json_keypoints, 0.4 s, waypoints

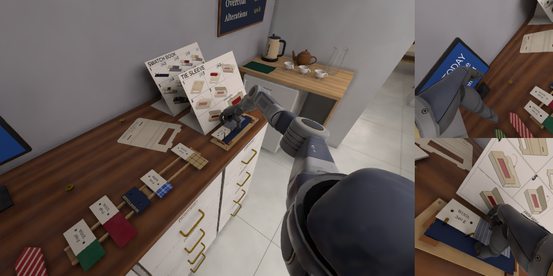R 644 -496 21, -1 -1 -100, 94 33 -1, 41, tips 15 8 117, 15 85 118, 6 44 74, -10 40 66, -21 40 59. L 533 256 363, 0 0 -100, -100 0 0, 96, tips 15 12 123, 21 -106 124, 4 -106 125, -13 -107 122, -28 -104 102. Base. Head -31 43. Camera 104 -42 593, 62 -38 -68, -52 -86 0
{"right": {"points": [645.0, -495.4, 141.4, 615.4, -506.1, 21.7, 672.9, -486.2, 21.2], "thumb": [15.2, 8.5, 116.9], "index": [15.5, 85.1, 118.0], "middle": [6.0, 43.6, 74.4], "ring": [-9.8, 40.1, 66.4], "little": [-20.9, 39.5, 59.2]}, "left": {"points": [533.6, 256.2, 482.5, 475.4, 256.2, 362.6, 591.4, 256.2, 362.4], "thumb": [15.1, 12.0, 123.1], "index": [21.1, -105.7, 124.2], "middle": [4.0, -106.2, 125.3], "ring": [-12.5, -106.9, 121.5], "little": [-28.1, -104.4, 102.2]}, "base": [0.0, 0.0, 0.000], "head": [-0.541, 0.752]}

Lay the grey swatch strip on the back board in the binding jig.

{"right": {"points": [644.3, -496.5, 137.8, 617.8, -506.0, 17.8, 671.2, -487.1, 17.9], "thumb": [14.8, 12.3, 111.8], "index": [15.5, 80.1, 110.0], "middle": [6.0, 44.3, 74.5], "ring": [-9.9, 39.4, 66.0], "little": [-21.4, 39.5, 58.6]}, "left": {"points": [535.2, 254.8, 482.1, 476.9, 254.8, 362.2, 592.9, 254.9, 362.0]}, "base": [0.3, -0.3, 0.000]}
